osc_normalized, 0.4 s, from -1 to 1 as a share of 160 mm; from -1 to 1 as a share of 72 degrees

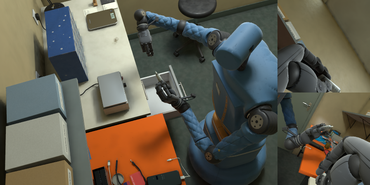R 447 -364 680, -6 41 -91, 20 90 39, 0, tips 17 36 123, 24 51 125, 6 53 124, -14 43 57. L 449 -123 714, 30 -76 58, -50 -64 -58, 0, tips 17 -39 123, 24 -55 124, 6 -56 124, -13 -51 121. Camera 645 697 1946, -4 -54 -84, -97 23 -10

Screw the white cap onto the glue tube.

[-0.177, 0.503, 0.393, 0.115, -0.161, 0.321, 1.00, 0.000, 0.000, 0.000, 0.000, 0.000, 0.000, 0.000, 0.000, 0.000, 0.000, 0.000, 0.000, -0.188, 0.088, 0.093, -0.168, 0.120, -0.191, 1.00, 0.000, 0.000, 0.000, 0.000, 0.000, 0.000, 0.000, 0.000, 0.000, 0.000, 0.000, 0.000]
